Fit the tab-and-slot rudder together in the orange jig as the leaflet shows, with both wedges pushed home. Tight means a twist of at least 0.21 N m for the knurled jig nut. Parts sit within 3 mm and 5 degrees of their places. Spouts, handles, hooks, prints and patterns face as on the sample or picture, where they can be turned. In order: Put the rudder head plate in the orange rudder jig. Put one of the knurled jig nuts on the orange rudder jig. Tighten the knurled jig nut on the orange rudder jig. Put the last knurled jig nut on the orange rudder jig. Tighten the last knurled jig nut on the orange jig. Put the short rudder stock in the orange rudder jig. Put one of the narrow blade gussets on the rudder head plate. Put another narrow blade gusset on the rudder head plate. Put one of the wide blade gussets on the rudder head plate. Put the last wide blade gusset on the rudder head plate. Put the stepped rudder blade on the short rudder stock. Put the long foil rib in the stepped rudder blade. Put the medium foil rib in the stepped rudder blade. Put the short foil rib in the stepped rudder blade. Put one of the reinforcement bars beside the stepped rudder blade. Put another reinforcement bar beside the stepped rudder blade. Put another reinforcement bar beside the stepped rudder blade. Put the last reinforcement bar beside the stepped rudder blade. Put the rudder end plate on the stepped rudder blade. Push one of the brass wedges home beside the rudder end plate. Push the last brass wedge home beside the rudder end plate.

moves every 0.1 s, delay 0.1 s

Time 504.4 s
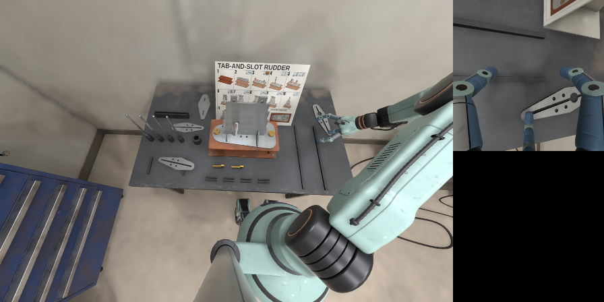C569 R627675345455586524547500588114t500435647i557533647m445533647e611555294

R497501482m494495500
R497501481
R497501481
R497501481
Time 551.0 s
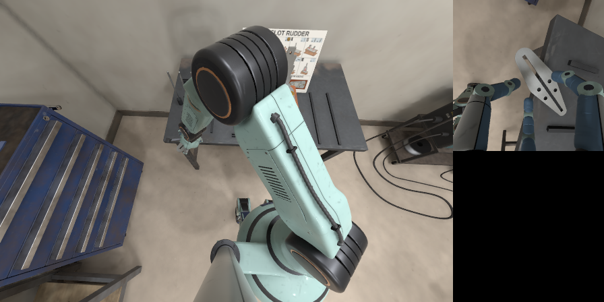C569 R453677326470594518528490595050t500478647i544525646m478513647e505541291

R503501491512500506500t500503500m505497500
R503501492513500504500t500503499i496498500m503498498
R503502493515499503500t500508496i488493499m509494495
R502503493516499502500t500501500i491495500m502499500
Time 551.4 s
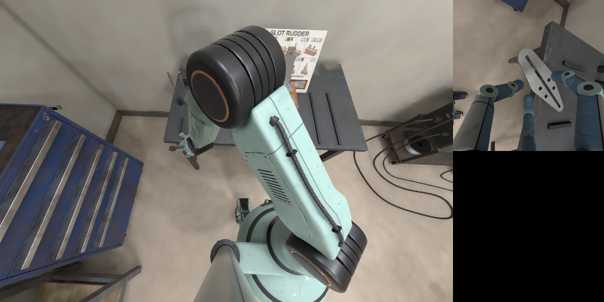C569 R454677324462586535530475592041t500482646i543525646m484509646e504540289

R502504493516499500500t500499501i490494500
R502506493517498498500i490495501
R502506493518498497500i490495501
R502506493519498496500i490494500
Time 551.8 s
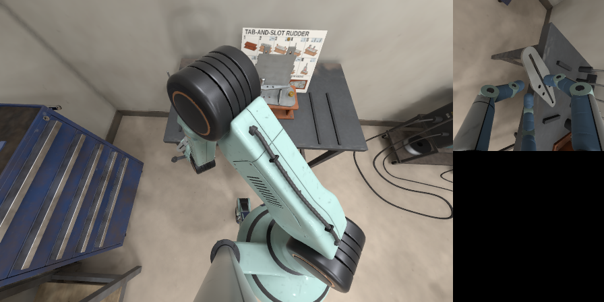C569 R455679321461575554527453584030t500483646i530518646m485509646e497545287

R502506493520497495500i490494500
R502507494521497494500i490494500
R502507494522497494500t500504498i496498498m505497497
R501506494523498493500t500510495i490494494m513493493
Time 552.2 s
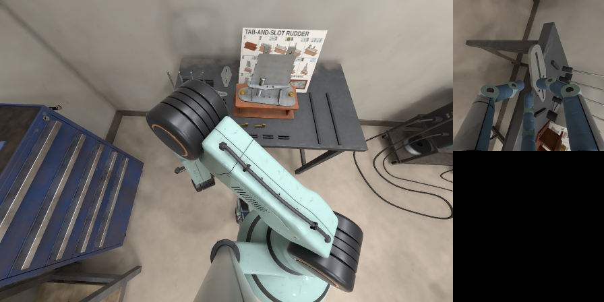C569 R456681319464558573519428567022t500483646i519511647m485509647e486556283

R501507494524498492500t500501499i498499499m501499499
R501507494525498492500t500503499i492495498m505497498
R502507494526499492500t500506498i488493496m508495496
R501506494525501493500t500510495i486491492m512493492
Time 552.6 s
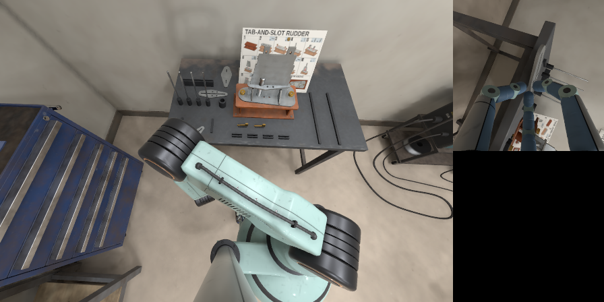C569 R457683317466533588508408538008t500488644i513508644m492505643e474574277

R501506495524502494500t500493503i505502503m491505504
R500505498520502496500
R500504502515502498500i507505505
R498503508509501499500m495503502
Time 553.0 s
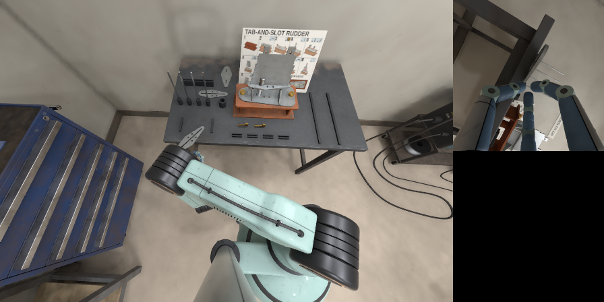C569 R457684315470506595501400506014t500484646i513507645m488507645e468594272

R496501513504501499500
R497500510
hold
hold
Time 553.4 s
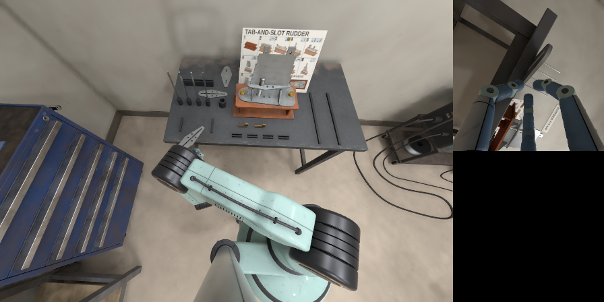C569 R456685319472500596499400500019t500483647i515509647m485509646e469599273

hold
R498501507503499501500
R496502514505499502500
R495503518505500502500
R494502519505500502500
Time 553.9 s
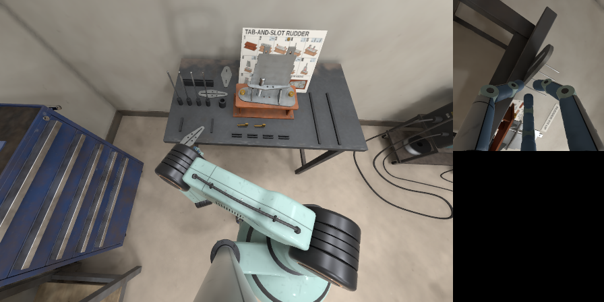C569 R455685322471496596501400496019t500483647i515509647m485509646e471601276

R494500518
R496499514
R498499508
hold
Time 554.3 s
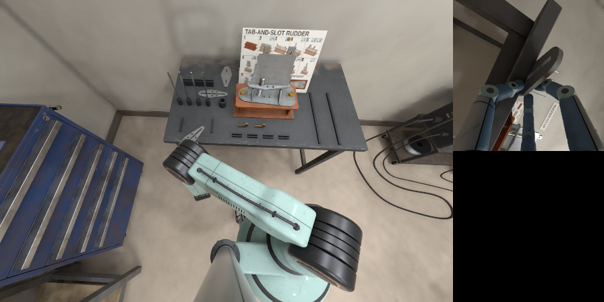C569 R453685329471491595503400492019t500483646i515509647m485509646e473604280

hold
Rt500504501i496497500m504498500
hold
Ri496497500
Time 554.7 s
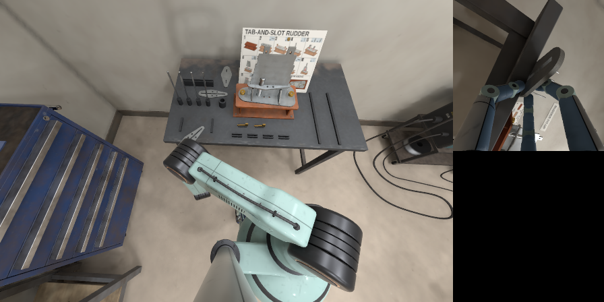C569 R453685330471492595503400492015t500485646i514508647m486508647e474604281

Rt500504500i500500499m504497500
Rt500501500i498499499m502498500
Rt500509495i487492492m512492493
Rt500518489i475485483m523486483
Rt500525483i470481475m529482474
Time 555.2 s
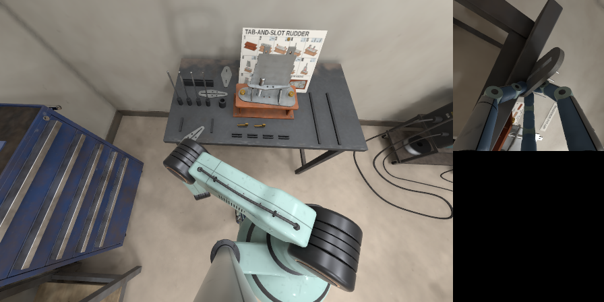C569 R453685330471492595503400492006t500489646i508507645m492507646e474604281

Ri477482480m525483478
hold
Rt500523485i479482481
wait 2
R500494501501500500500
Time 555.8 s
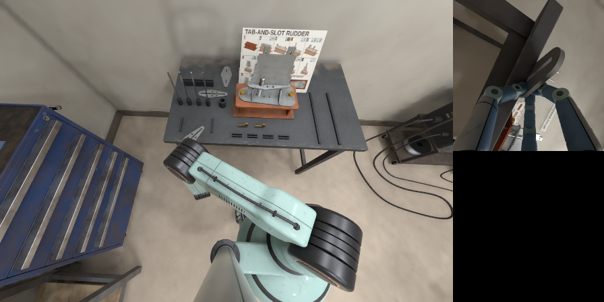C569 R453685330471492595503400492002t500490645i505506644m495506644e474604281

R500488501502500500500i480481482m523483478
R500483501503500501500
R500482501503500501500
R500485500
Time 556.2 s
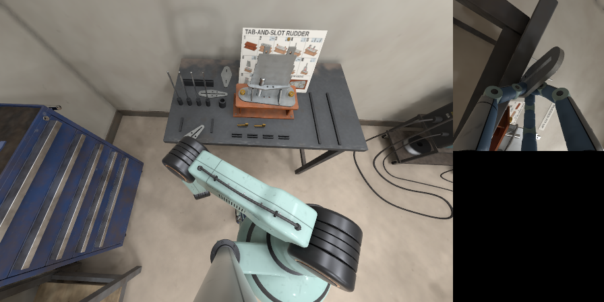C569 R453681330471490595503401490001t500489645i505505644m495506644e474601281

R500489500502500500500
R500494499i481481482m523482478
hold
R500499500
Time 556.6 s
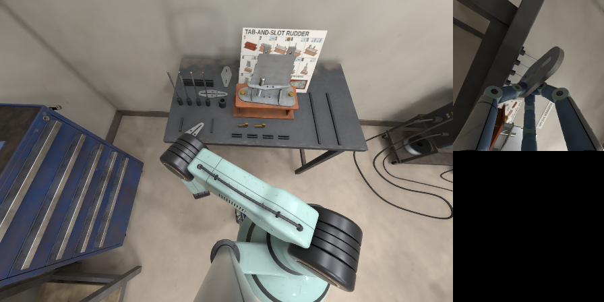C569 R453677330471488595503401488001t500489645i505505644m495506644e474598281

Ri481480483
hold
hold
R504492501501502501500
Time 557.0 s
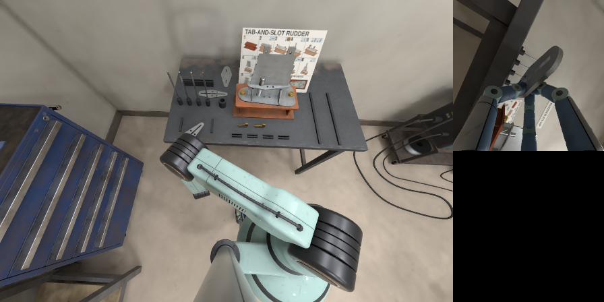C569 R453677330471488595503401488001t500489645i506505644m495505644e474598281

R509484503501503501500t499525484i482481483
R516474505500505500500
R522466506500507500500
R524460506501508501500t499525484i483480484
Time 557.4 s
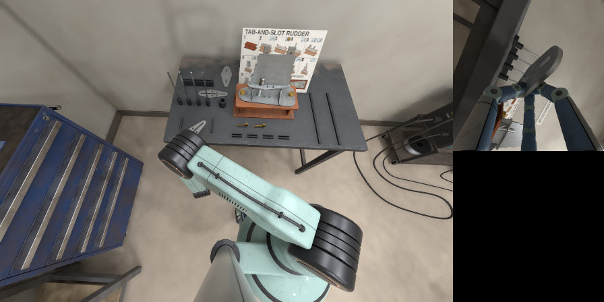C569 R457670331475488596503401488001t500488646i506504644m495505643e474591282

R525458507501509501500
R526458508500509500500
R526458508500509500500
R526458508501509501500
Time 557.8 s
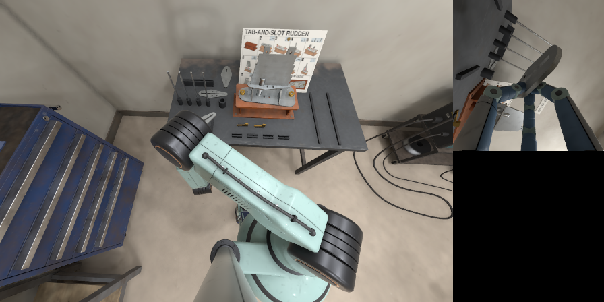C569 R468653335487488598502401488001t500488646i506504645m495505643e478574284

R525458507501508501500t499526483i484480484m522482478
R525458507501508500500
R526458507501509500500
R526458508501509501500
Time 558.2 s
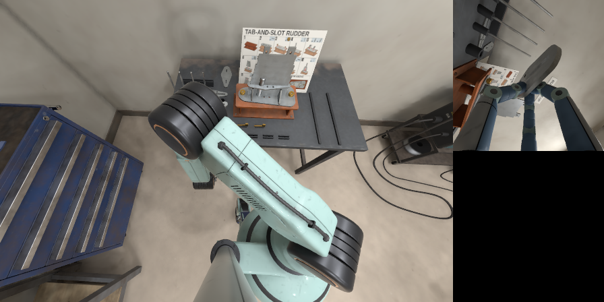C569 R479635338499488599501401488001t500488646i506504645m495505643e486556284

R525458508500509501500t499526483i485480485m521482478
R526459509500509500500
R527461510500509500500
R530465514501509500500
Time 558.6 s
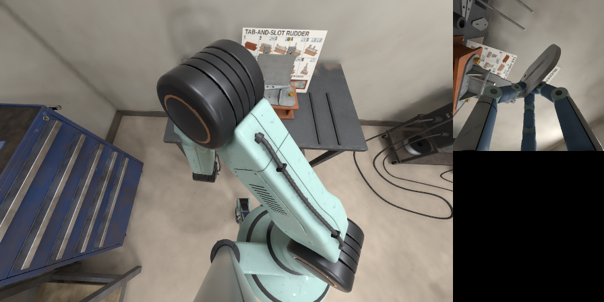C569 R491617342512489599500401488001t500488646i506504645m495504643e498538281

R531469519501509500500
R533474524500509501500t499526483i486480486
R534479528500508501500
R535484530500508500500
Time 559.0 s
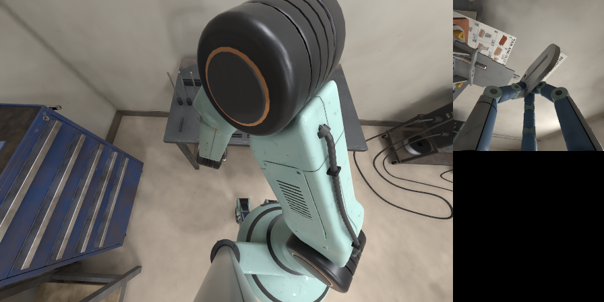C569 R505603350525489596499401489001t500488646i506503645m496504643e512527280

R534488531500508500500
R534490532500508500500
R535490533500508500500t499527482i487480486m519482479
R535490533500508501500
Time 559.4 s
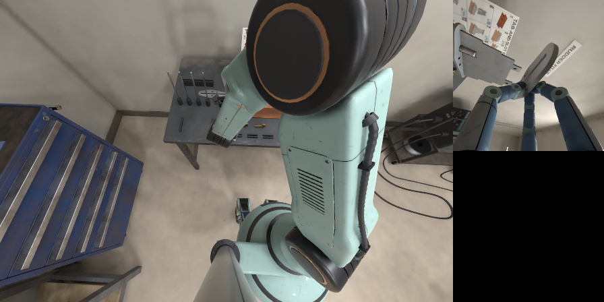C569 R520598363537489592498401489001t500488646i507503645m496504643e523524283

R534490532500508501500
R534490532500508500500
R532490531500508500500
R528492527500507500500t499527482i487481487m518482481
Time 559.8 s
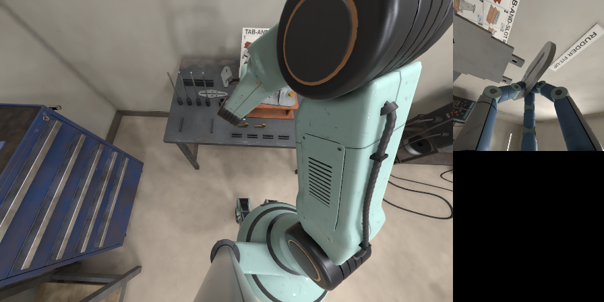C569 R536593378548490587497401490001t500487646i507502645m497504642e530524287

R523496522500505500500
R514503513500503500500
R505508504
R500506501500500500500t499528482m517481482
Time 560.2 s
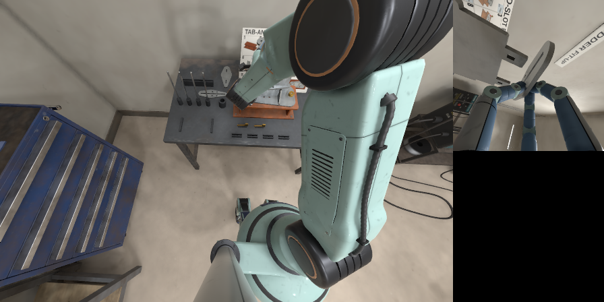C569 R546592387555491583497400491001t500487646i507502645m497504642e534526291

R499501500
hold
hold
R499502500501499504500
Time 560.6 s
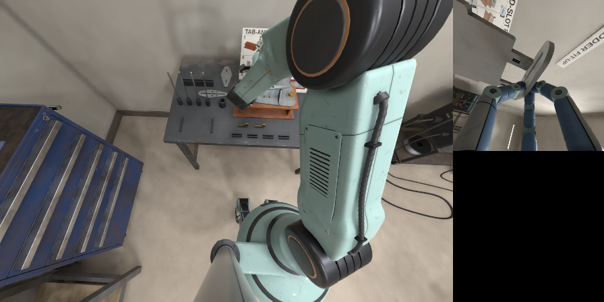C569 R547594387555491583497400491001t500487646i508502645m497504642e534526292

R499503500502497507500t499528481i487482487m516480481
R499503499502497508500
R499502499502498506500
R499501500501499503500
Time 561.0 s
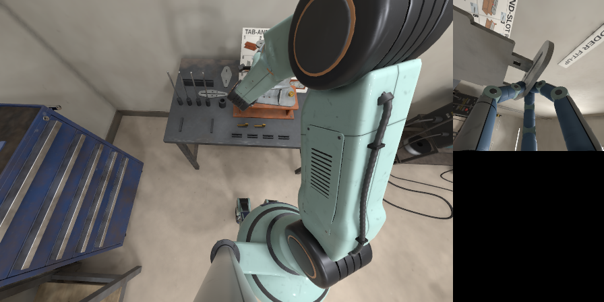C569 R546595387553494584506401489001t500487646i508502645m497504642e534526291

Ri487483488m515480482
hold
hold
R501501500501500501500
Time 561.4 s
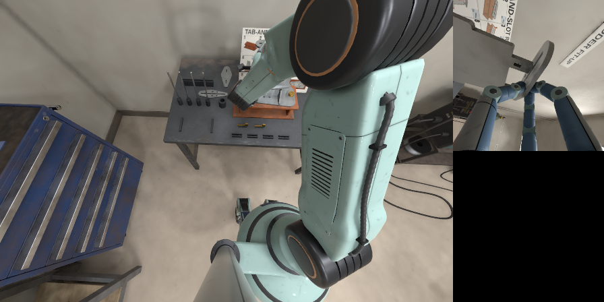C569 R546595387553495585509401489001t500487646i508502645m497504642e534525291

R502502500501499501500
R501503500i488483488m514479482
R501503499
R500502500
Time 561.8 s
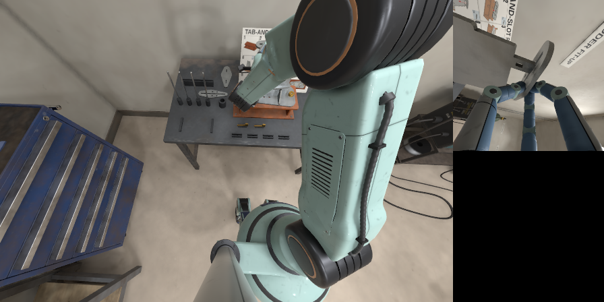C569 R546596388552495585510401488001t500487646i508502645m497504642e535526292

R500502500
hold
hold
Rt500529480i488484489m513478483
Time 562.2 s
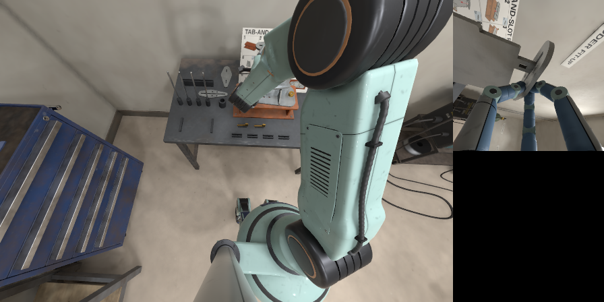C569 R546598387552495585510401488001t500487646i508502645m497504642e534526292

hold
hold
R500506500500500500500
R500514500
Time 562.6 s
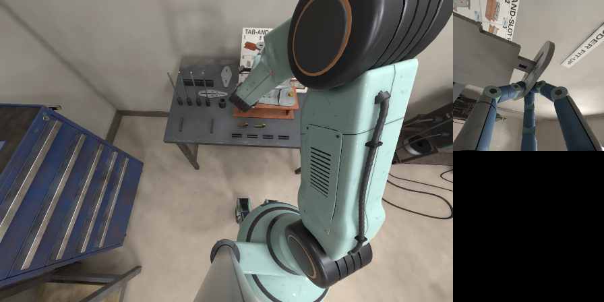C569 R546598387552495585510401488001t500487646i508502645m497504642e534526292

R499519500499500500500
R499520500
R500522500499500499500
R500521500499500499500
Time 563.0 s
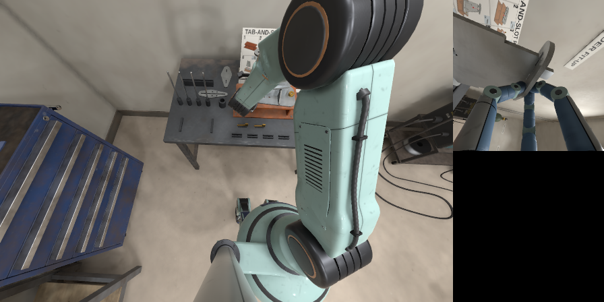C569 R546605388552497585510401490001t500487646i508502645m497504642e533531296

R500517500499500500500
R500512500
R500506500m512478484
hold
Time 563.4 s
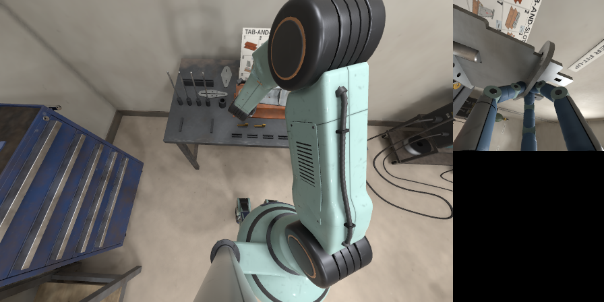C569 R546613388552498585510401491001t500487646i507502645m497504642e531536300

hold
hold
hold
R499501499499500499500
R499503499
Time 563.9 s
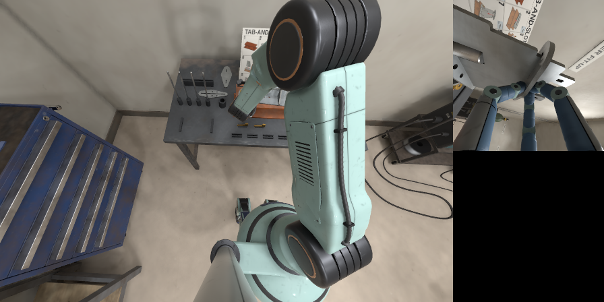C569 R546614388552498585510401492001t500487646i507502645m497504643e531536301

R500504500500500499500
R500504500t500530479
R500504500
R500503500
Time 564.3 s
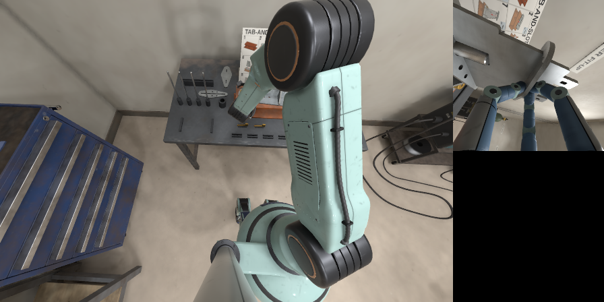C569 R546616387552498585509401492001t500487646i507502645m497504643e530537302

hold
hold
hold
hold
R500504500m511478485
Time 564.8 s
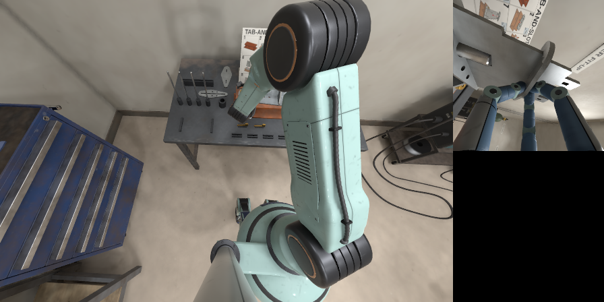C569 R546616388552498585509401492001t500487646i507502645m497504643e530538302

R500510500
R500513500
R500513500
R500513499
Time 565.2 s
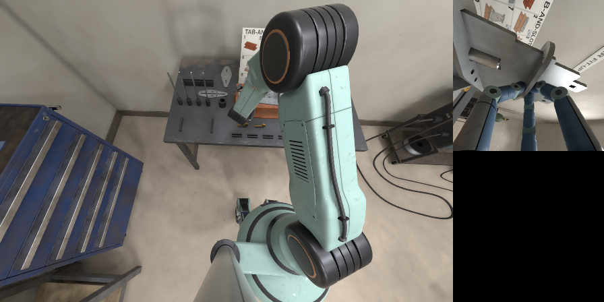C569 R546621388552498585509401492001t500487646i507502645m496504643e529541304

R500513500
R500512500
R500509500
R500507500
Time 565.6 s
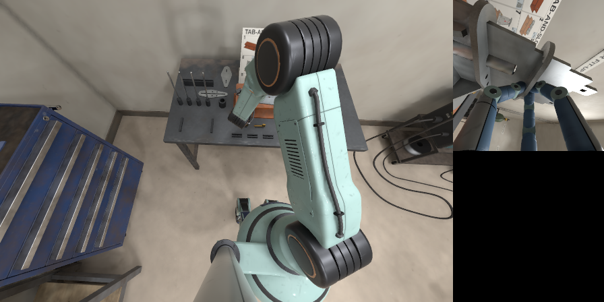C569 R546627387552498585509401492001t500487646i507502645m496504643e528545307

R500505500
R500504499
R500503499
hold
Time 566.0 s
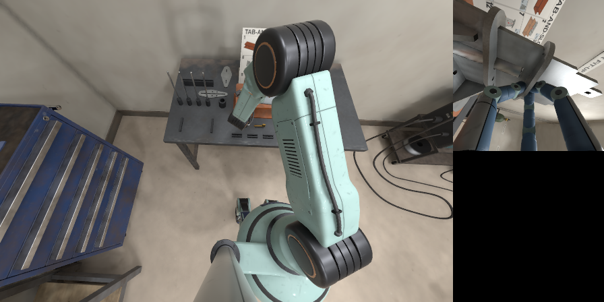C569 R546629387552498585509401492001t500487646i507502645m496504643e528548308

R500500500t500531478
hold
hold
R500500500t500517490i493493495m507490493
Rt500499500i499500500m501500500
